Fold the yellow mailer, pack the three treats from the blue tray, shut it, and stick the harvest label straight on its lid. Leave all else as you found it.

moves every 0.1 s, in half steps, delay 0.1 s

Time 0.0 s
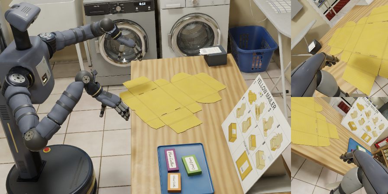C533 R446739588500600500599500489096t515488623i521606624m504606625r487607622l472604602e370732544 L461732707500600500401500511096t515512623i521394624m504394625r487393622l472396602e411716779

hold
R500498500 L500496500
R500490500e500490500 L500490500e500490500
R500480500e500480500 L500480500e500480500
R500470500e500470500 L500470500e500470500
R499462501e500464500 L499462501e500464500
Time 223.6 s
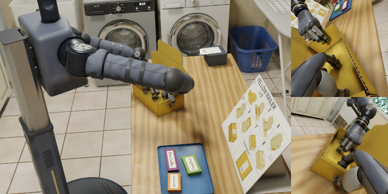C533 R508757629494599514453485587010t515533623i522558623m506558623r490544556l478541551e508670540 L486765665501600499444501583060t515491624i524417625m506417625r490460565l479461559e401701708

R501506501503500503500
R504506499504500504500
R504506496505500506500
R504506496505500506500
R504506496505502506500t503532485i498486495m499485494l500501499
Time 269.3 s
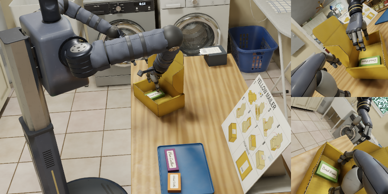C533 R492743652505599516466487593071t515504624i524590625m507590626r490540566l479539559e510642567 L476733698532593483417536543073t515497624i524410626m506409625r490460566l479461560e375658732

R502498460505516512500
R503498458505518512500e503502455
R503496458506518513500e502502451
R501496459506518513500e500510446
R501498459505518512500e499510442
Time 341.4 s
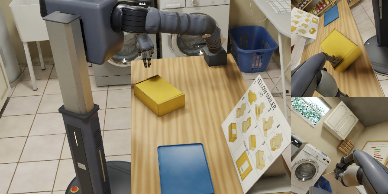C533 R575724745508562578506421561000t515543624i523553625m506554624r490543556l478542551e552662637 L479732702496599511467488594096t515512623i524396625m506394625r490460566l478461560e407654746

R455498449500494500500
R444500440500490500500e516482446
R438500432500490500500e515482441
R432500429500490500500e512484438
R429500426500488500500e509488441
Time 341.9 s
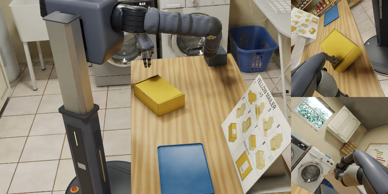C533 R562723731504562579502421562000t515543624i523553625m506554624r490543556l478542551e556658623 L479731702496599511467488594096t515512623i524396625m506394625r490460566l478461560e407654746

R429498426501488501500
R429500426500488500500
R429502426500488500500
R429502426499488501500
R431500425499488501500
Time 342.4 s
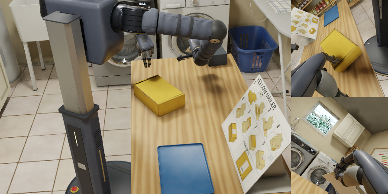C533 R543723711496562579496421562000t515543624i523553625m506554624r490543556l478542551e558656606 L479731702496599511467488594096t515512623i524396625m506394625r490460566l478461560e407654746

R431500425501488501500
R429502426501488501500
R431502428500488500500
R431500428500488500500
R431500428500488500500
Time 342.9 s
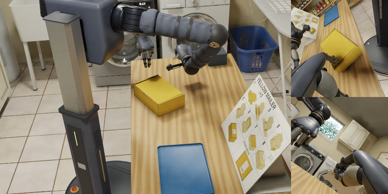C533 R524723691488562578490421561000t515543624i523553625m506554624r490543556l478542551e556654592 L479731702496599511467488594096t515512623i524396625m506394625r490460566l478461560e407654746

R429500426500488500500
R429502426499488501500
R431504428500490503500e487502464
R431506428501490501500
R434506428500488500500
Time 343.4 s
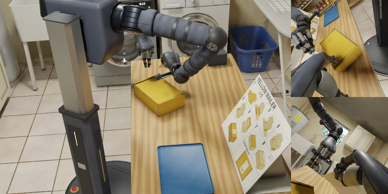C533 R505724671481562576485422560000t515543624i523553625m506554624r490543556l478542551e553653582 L479731702496599511467488594096t515512623i524396625m506394625r490460566l478461560e407654746

R442506437500490500500
R448506447500492500500
R457506458500492500500
R469504468
R483502483t501513495i499493497m499491495
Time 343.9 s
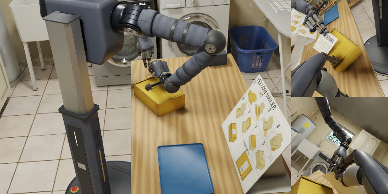C533 R489725654475562574479421558000t515543624i523553625m506554624r490543556l478542551e551654578 L479731702496599511467488594096t515512623i524396625m506394625r490460566l478461560e407654746

R495500494499498501500
R500500500
hold
hold
hold
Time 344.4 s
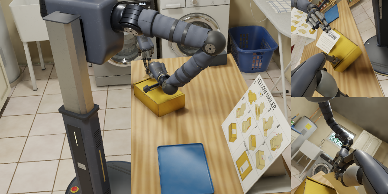C533 R487725652473562574479422558000t515543624i524553625m506553624r490543556l478542551e551655578 L479732702496599511467488594096t515512623i524396625m506394625r490460566l478461560e407654746

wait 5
R500516500
R499532501503500500500
R497534505
R497530505500500500500 L500500500
R503532492
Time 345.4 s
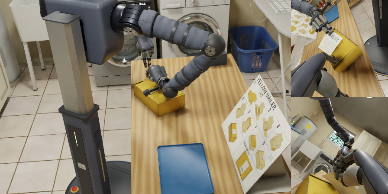C533 R487730653473561575479421557000t515543624i524553625m506553624r490543556l478542551e551660582 L479731702496599511467488594096t515512623i524396625m506394625r490460566l478461560e407654746

R507534475e493516495
R509534471e491516490
R507534472
R507532478
R505530482
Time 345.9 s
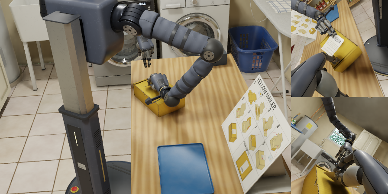C533 R489740647473561574479421558000t515543624i524553625m506553624r490543556l478542551e550665582 L479731701496599511467488594096t515512623i524396625m506394625r490460566l478461560e407654746

R504524489
R502518493
hold
hold
R500500500
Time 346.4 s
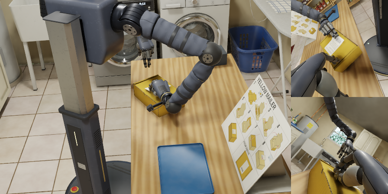C533 R490745644473561574479421558000t515543624i524553625m506553624r490543556l478542551e549669583 L479731702496599511467488594096t515512623i524396625m506394625r490460566l478461560e407654746

hold
hold
hold
hold
hold
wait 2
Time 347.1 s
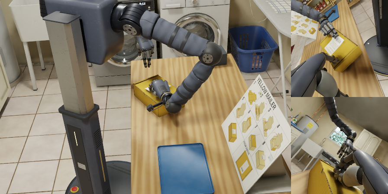C533 R490745644473561574479421558000t515543624i524553625m506553624r490543556l478542551e549669583 L479731702496599511467488594096t515512623i524396625m506394625r490460566l478461560e407654746

hold
hold
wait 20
L510502484
L519506467
L527508452501498501500
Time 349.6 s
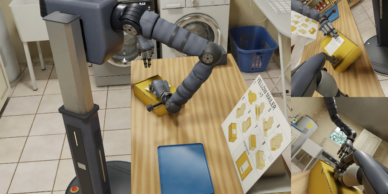C533 R490745645473561574479421558000t515543624i524553625m506553624r490543556l478542551e549669583 L480732700496599511467488594096t515512623i524396625m506394625r490460566l478461560e408655746

L532510445e550502478
L535510440e554500474
L535512437
L537514436499498499500
L535518440
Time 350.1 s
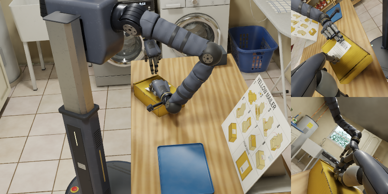C533 R490745644473561574479421558000t515543624i524553625m506553624r490543556l478542551e549669583 L489734685495599512466487593096t515512623i524396625m506394625r490460566l478461560e421656739

L528528454
L518540468e516546473
L507542486e498556480
L500536497e488554487
L497526503e488542489
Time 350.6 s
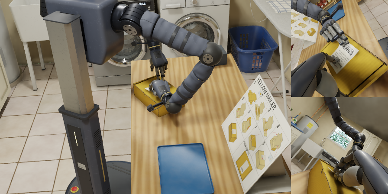C533 R490745644473561574479421558000t515543624i524553625m506553624r490543556l478542551e549669583 L495743674495599511465488593096t515512623i524396625m506394625r490460566l478461560e428666731

L497518503e492524494
L497516503e498514494
hold
Lm500499502
L497514503
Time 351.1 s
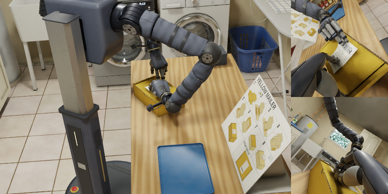C533 R490745645473561574479421558000t514543624i524553625m506553624r490543556l478542551e549669583 L495745674497600509465491593096t515512623i524396625m506394624r490460566l478461560e425672730

Rt502512495
R500498500497502500500t501506498i499497499m500496498 Lm500498502
R500496503493504498500t501500500i500501500m500501500
R498494507486504496500t500499500i500502500m500502500
R498492513478502493500t500498500i500503500m500503500 L497516503
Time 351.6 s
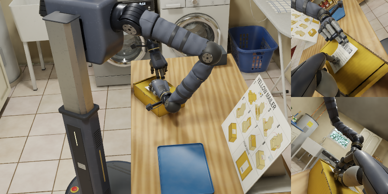C533 R490745645475563573479423560000t514542624i524553625m506554624r490543556l478542551e549668583 L495745674498600508465492593096t515512623i524396625m507395625r490460566l478461560e425673730

R498492515469500490500t500496500i500504500m500503500 Lm499497501
R498492515467500489500t500490500i500509500m500509500r500498502l500499502
R498494515465500488500t501484499i500512500m500515500r500499504l500499503
R498498515465500488500t501483499i500510501m500511501r500497505l501498505 Lm500496501
R498498515465500488500t500486499m501504501r500499506l501499503
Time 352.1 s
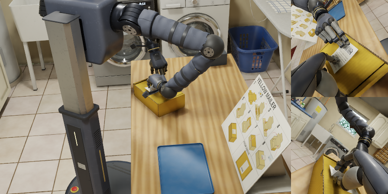C533 R489744648483583553474444579018t515531624i524563625m506565625r490542558l478541553e550658578 L495745674498600508465492593096t515512623i524396625m506395625r490460566l478461560e425673730

R498498515465500488500r500500504l501498503
R498500510471500491500r500501503l501499503
R500502503480500496500t500498501r500500502
R503500495489500496500t501500501r500500502l500500502 Lm499496501
R506498489t501502501
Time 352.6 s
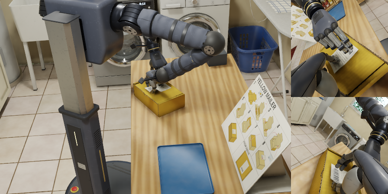C533 R488745650491595528470470591035t514518623i524568626m507569625r490541564l479539558e550655578 L495745674498600508465492593096t515512623i524396625m507394625r490460566l478461560e425673730

R511498488t500505501r500500501l500500501
R511498485t500506501
R512496484t500505500
R514494482 Lm500495501
R511494485499500501500
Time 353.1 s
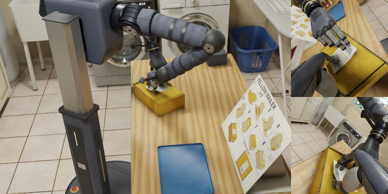C533 R489744647492596527469472591030t515523625i524568626m507569625r490541566l479539559e550651575 L495745674498600508465492593096t515512623i524396625m506394625r490460566l478461560e425673730

hold
hold
hold
Lm499494500
hold
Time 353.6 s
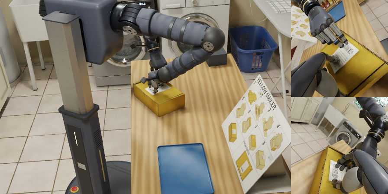C533 R491743644491596526469473591028t515525624i524568626m507569625r490541566l479539559e549649573 L495745674498600508465492593096t515512623i524396625m506394626r490460566l478461560e424673730

R506502500
Lm499494499
hold
hold
hold
hold
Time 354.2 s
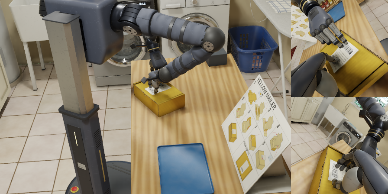C533 R491743644491596526469473591028t515525624i524568626m507569625r490541566l479539559e549649573 L495745674498600508465492593096t515512623i524396625m506394625r490460566l478461560e424673730

hold
hold
hold
hold
Lm500495501
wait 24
R513500488494504500500 Lm499494500
R526500472486506496500
R534500460482508495500
R540500454479508494500
R543500452476510494500
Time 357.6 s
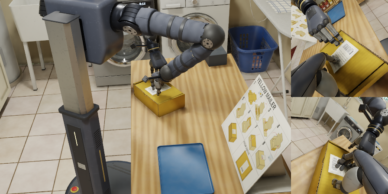C533 R495743639495598518473481594028t515525624i524568626m507569625r490541566l479539559e548644570 L495745674498600508465492593096t515512623i524396625m506393625r490460566l478461560e425673730

R540504454476508494500
R530518465483506496500 Lm499495500
R521530479490504498500
R511532488 L500512500
R504526496 L506510498508502506500e508510488
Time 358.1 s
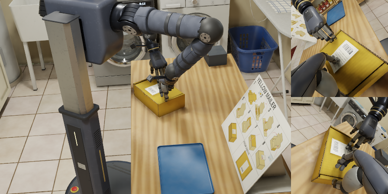C533 R504746628500600501479499598028t515525624i524568626m507569625r490541566l479539559e546637566 L495745674498600508465492593096t515512623i524396625m506393625r490460566l478461560e425673730

R503522495497502500500 L526508485e522528467
Ri500503501 L546510470m499495500e536534450
Rm500503502 L545510466e534532448
Ri501504501m500504502 L528510475e518530460
Ri501505501m500504502 L501512507e490532485
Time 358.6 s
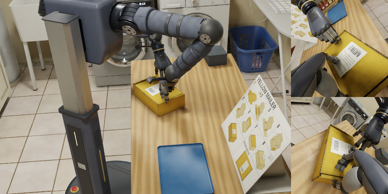C533 R504747628500600502479498598026t515525624i523566624m506566624r490541566l479539559e546639567 L502745670497600509466490594096t515512623i524396625m507393625r490460566l478461560e429679722

Rm500504502 L478512541e467524511
Ri501505502m500504503 L466512562
Ri501505502m500504503 L462508560m501508502
Rm500505503 L448508522m501512503
Ri501506502 L437508481m501514503
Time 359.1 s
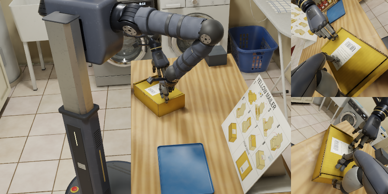C533 R504747628500600502479498598027t515525624i523567625m506567624r490541566l479539559e546638567 L497745678497599510466490593096t515512623i524396625m505382623r490460566l478461560e421684725

Rm500506503 L467508454i500498499m502513503
Ri501507502m501506504 L509508444m503511502
Ri502507502m501506504 L531510438m503505502
Ri502508502m501507504 L528510438m502497501e538522453
L489508445m501490501e503528470
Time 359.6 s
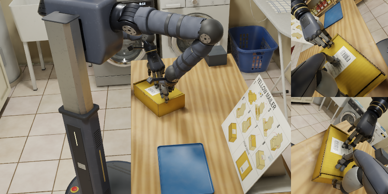C533 R504747628500600502479498598027t515525624i523567625m506567624r490541566l479539559e546638567 L493745667497599510465489593095t515512623i523398625m507406626r490460566l478461560e421686724

Ri502509502m500508504 L449510460m501486501
L441510499m501486500
L452510540m502489499
Ri502509502m500508504 L462510560m502495499
L468508560
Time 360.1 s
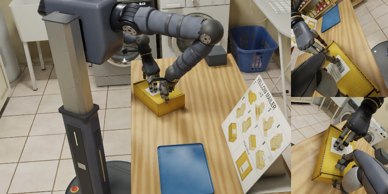C533 R504747628500600502479498598027t515525624i524567625m506568625r490541566l479539559e546638567 L484745662497599510465489593096t515512623i523398625m506387625r490460566l478461560e414691724

R504522496 L479506540m500506502
Ri502510502 Lm500509502
Lm500511503
Rm500509504 L501506504503500503500m500512503
Lm499513503
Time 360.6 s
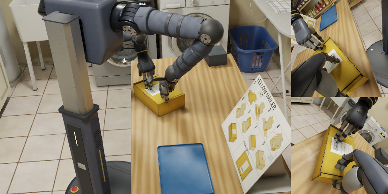C533 R504747628500600502479498598028t515525624i523567626m506568625r490541566l479539559e546638567 L479745670497599510466489593096t515512623i523398625m507386624r490460566l478461560e408690728

Ri502510501 Lm499513502
Lm499513502
L501506507m499511502
Ri502510501 Lm499510502
hold
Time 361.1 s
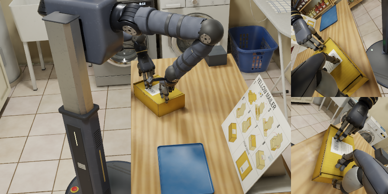C533 R504747628500600502479498598028t515525624i524569625m506568625r490541566l479539559e546638567 L479745670497599510466490593096t515512623i523398625m507393625r490460566l478461560e408690728

Rm501509504
Lm500506501
hold
Ri501507501m501510504 Lm500505501
hold
Lm499504501
Ri501506502
Ri500506502 Lm499503501
hold
Ri500505501m501510504 Lm499502501
hold
Rm501511504 Lm500501501
hold
Ri500504501
Lm499501501
Lm499500501
hold
Ri500503501m502512504 Lm499500500
hold
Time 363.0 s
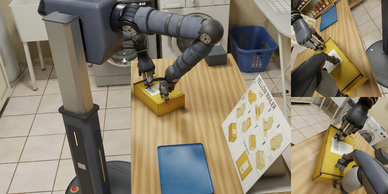C533 R504747628500600502479498598029t515525624i524570626m506568625r490541566l479539559e546638567 L479745670497599510466489593096t515512623i523398625m506395625r490460566l478461560e408690728

Lm499500500
Lm499499501
hold
Ri499502500
R504510496t500492500i499511500m502522503 L501498504
R506490495t500488500i499517499m502528502 L501480504m499499500
R512468492m501528501 L504456510
R522450483i500502500m500509499e467434460 L503438521m501500499
R540442470i501496500m498490498e444420443 L500432540
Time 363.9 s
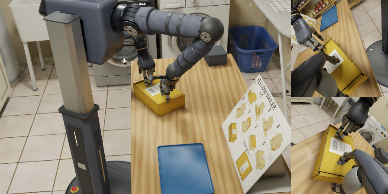C533 R506744627500600501479499598059t515515624i523585625m508594627r490541566l479539559e545634565 L480741671496599511466488593096t515512623i523397625m505394626r490460566l478461560e408688730

R556446461m499486499 L498434558
R564456457m499489499 L500442569
R563466463i500499500 L503454570
R544478474 L503470551
R519492488 L501488526
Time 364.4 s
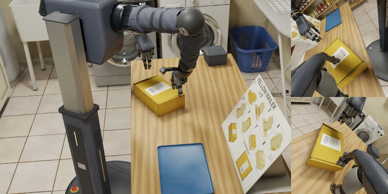C533 R520730617500600500479500598053t515513624i524581625m506581626r490541566l479539559e524620546 L480724686496599511466488593096t515512623i523397625m506394625r490460566l478461560e405678738

R506500498
hold
hold
hold
hold
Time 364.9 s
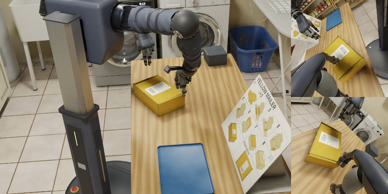C533 R523729616500600500479500598052t515513624i524580625m506581625r490541566l479539559e520620544 L480722690496599511466488593096t515512623i523397625m506394625r490460566l478461560e405677739

R496502498
L500502500
hold
hold
hold
hold
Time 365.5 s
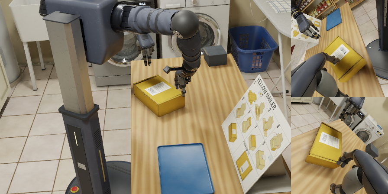C533 R522729616500600500479500598052t515513624i524580625m506581625r490541566l479539559e520620544 L480722690496599511466488593096t515512623i523397625m506394625r490460566l478461560e405677739

hold
hold
hold
hold
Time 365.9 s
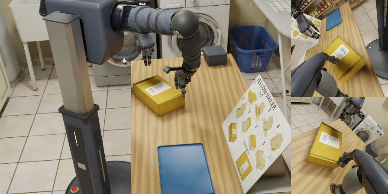C533 R522729616500600500479500598052t515513624i524580625m506581625r490541566l479539559e520620544 L480723690496599511466488593096t515512623i523397625m506394625r490460566l478461560e405677739

hold
hold
hold
hold
hold
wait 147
done
